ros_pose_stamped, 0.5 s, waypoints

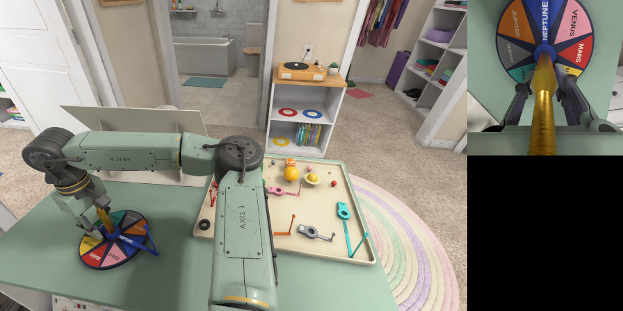R 607 319 41, 0 0 -100, -89 46 0, 33. Base. Camera 242 -6 532, 79 -6 -61, -7 -100 0
pose: {position: {x: 0.6071, y: 0.3189, z: 0.0414}, orientation: {x: -0.518, y: 0.855, z: 0.000, w: 0.002}}
gripper: {position: 0.0333}
base: {forward: 0.0000, left: 0.0000, turn_left: 0.000}

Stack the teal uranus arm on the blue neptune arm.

pose: {position: {x: 0.6070, y: 0.3169, z: 0.0968}, orientation: {x: -0.503, y: 0.864, z: -0.002, w: 0.000}}
base: {forward: -0.0001, left: -0.0002, turn_left: 0.000}
